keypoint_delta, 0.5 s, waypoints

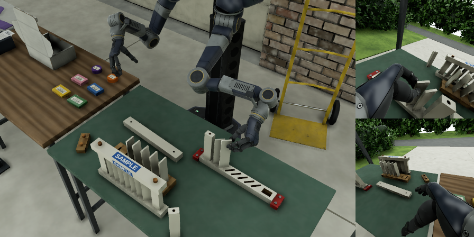R -255 925 1323, 53 77 -36, -57 0 -82, 96, tips 15 -12 123, 21 106 124, 4 106 125, -13 107 122, -28 104 102. L 185 970 858, -77 62 -12, -14 1 99, 2, tips 15 -37 124, 23 -54 125, 7 -54 125, -10 -43 56, -22 -42 51. Base. Camera 1109, -1 69 72, 100 2 0

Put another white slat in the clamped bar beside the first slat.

R500500500500500500500500500 L500507500502500496500500505t501487496i498508497m499507497r500500500l500500500 B500500500
